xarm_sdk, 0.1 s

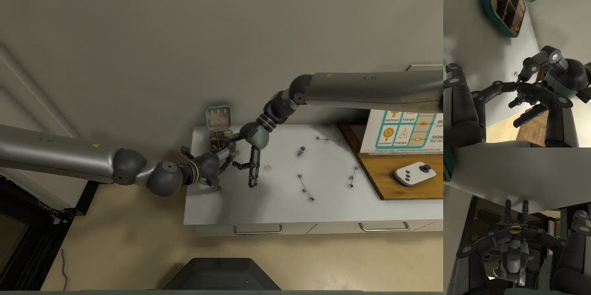R 473 -27 95, -45 65 -62, -72 -67 -18, 14, tips 0 -18 129, 23 95 136, 0 14 130, -23 95 136. L 473 -22 95, 57 -62 -54, 29 -46 84, 1, tips 0 11 129, 23 -95 136, 0 -8 131, -23 -95 136. Base. Head 0 50. Camera 131 0 580, 64 0 -77, 0 -100 0
right.set_servo_cartesian([473.2, -26.7, 94.9, -163.8, 50.2, -34.6])
right.set_gripper_position(95)
right.move_thumb(0.0, -18.1, 129.0)
right.move_index(23.0, 94.8, 135.8)
right.move_middle(0.0, 13.7, 130.4)
right.move_ring(-23.0, 95.3, 135.5)
left.set_servo_cartesian([473.3, -21.8, 94.8, 122.6, -4.4, 39.5])
left.set_gripper_position(8)
left.move_thumb(0.0, 11.2, 129.1)
left.move_index(23.0, -95.1, 135.6)
left.move_middle(0.0, -7.7, 130.6)
left.move_ring(-23.0, -94.9, 135.6)
base.move(0.0, 0.0, 0.0)
head.move(0.1, 50.1)

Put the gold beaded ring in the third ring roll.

right.set_servo_cartesian([473.2, -26.6, 95.0, -163.7, 50.2, -34.5])
right.set_gripper_position(108)
right.move_thumb(0.0, -19.1, 129.0)
right.move_middle(0.0, 14.7, 130.4)
right.move_ring(-23.0, 96.5, 134.9)
left.set_servo_cartesian([473.4, -21.7, 94.7, 122.7, -4.4, 39.4])
left.set_gripper_position(0)
left.move_thumb(0.0, 8.3, 127.2)
left.move_index(23.0, -97.6, 133.9)
left.move_middle(0.0, -3.8, 128.6)
left.move_ring(-23.0, -93.0, 136.7)
base.move(-0.2, -0.1, 0.0)
head.move(-0.1, 50.1)
